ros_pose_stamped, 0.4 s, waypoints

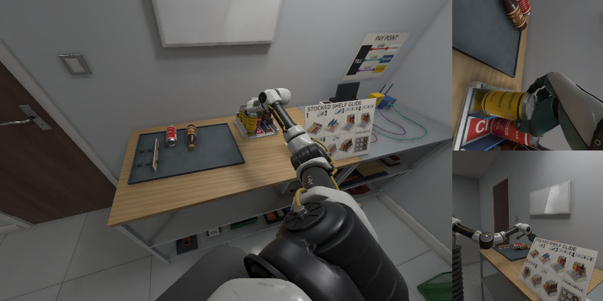R 538 -659 153, 34 -49 -80, 83 56 1, 34, tips 16 13 125, 17 79 126, 6 45 63, -10 43 56, -22 42 51. Base. Head -40 43. Camera 69 -60 602, 54 -47 -70, -64 -77 2
pose: {position: {x: 0.5384, y: -0.6589, z: 0.1528}, orientation: {x: 0.445, y: 0.839, z: -0.141, w: 0.280}}
gripper: {position: 0.0340}
thumb: {thumb_x: 0.0161, thumb_y: 0.0132, thumb_z: 0.1245}
index: {index_x: 0.0168, index_y: 0.0791, index_z: 0.1256}
middle: {middle_x: 0.0063, middle_y: 0.0453, middle_z: 0.0631}
ring: {ring_x: -0.0099, ring_y: 0.0430, ring_z: 0.0563}
little: {little_x: -0.0220, little_y: 0.0417, little_z: 0.0509}
base: {forward: 0.0000, left: 0.0000, turn_left: 0.000}
head: {pan: -0.698, tilt: 0.749}

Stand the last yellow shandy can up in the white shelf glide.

pose: {position: {x: 0.5454, y: -0.6615, z: 0.1287}, orientation: {x: 0.445, y: 0.838, z: -0.142, w: 0.283}}
gripper: {position: 0.0199}
thumb: {thumb_x: 0.0181, thumb_y: 0.0439, thumb_z: 0.1176}
index: {index_x: 0.0188, index_y: 0.0489, index_z: 0.1183}
middle: {middle_x: 0.0063, middle_y: 0.0439, middle_z: 0.0643}
ring: {ring_x: -0.0100, ring_y: 0.0415, ring_z: 0.0571}
little: {little_x: -0.0216, little_y: 0.0418, little_z: 0.0509}
base: {forward: 0.0000, left: 0.0005, turn_left: 0.001}
head: {pan: -0.696, tilt: 0.749}
